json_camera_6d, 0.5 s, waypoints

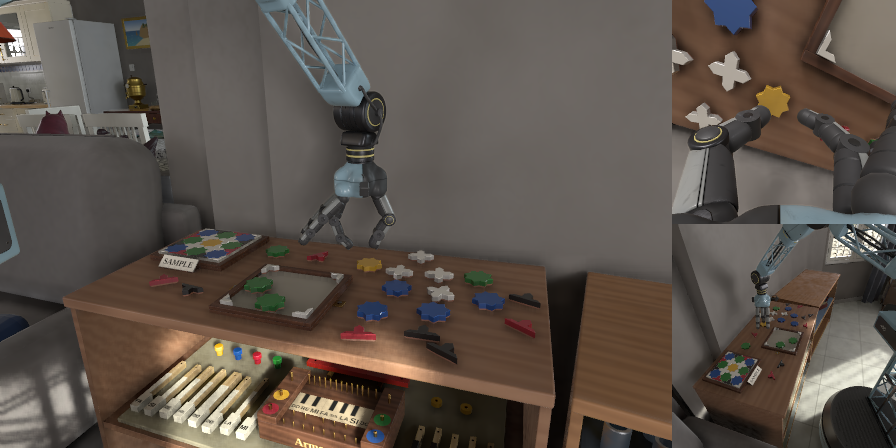R 56 34 1020, 3 95 31, -100 2 3, 33, tips 0 -29 176, 30 125 157, 0 28 178, -30 125 157. Base. Camera 422, -4 -95 -31
{"arm": {"position": [0.056, 0.034, 1.020], "rotation": [-0.019, 0.311, -0.950, -0.999, 0.019, 0.026], "gripper": 0.033, "thumb": [0.000, -0.029, 0.176], "index": [0.030, 0.125, 0.157], "middle": [0.000, 0.028, 0.178], "ring": [-0.030, 0.125, 0.157]}, "base": [0.000, 0.000, 0.000]}

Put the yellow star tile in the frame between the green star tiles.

{"arm": {"position": [0.066, 0.034, 1.025], "rotation": [-0.028, 0.313, -0.949, -0.999, 0.027, 0.038], "gripper": 0.034, "thumb": [0.000, -0.029, 0.176], "index": [0.030, 0.124, 0.157], "middle": [0.000, 0.028, 0.178], "ring": [-0.030, 0.124, 0.157]}, "base": [0.000, 0.000, 0.000]}
